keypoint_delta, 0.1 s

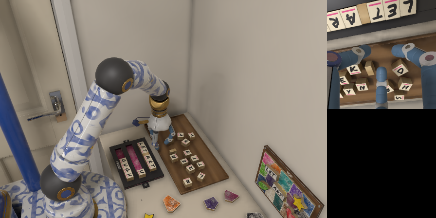R -25 877 901, -2 100 -1, 33 2 95, 37, tips 0 -26 147, 23 13 147, -23 14 147. Camera 934, -1 62 79, 100 1 0

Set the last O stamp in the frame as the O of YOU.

R525506542508501494495500507i500500500m500500500
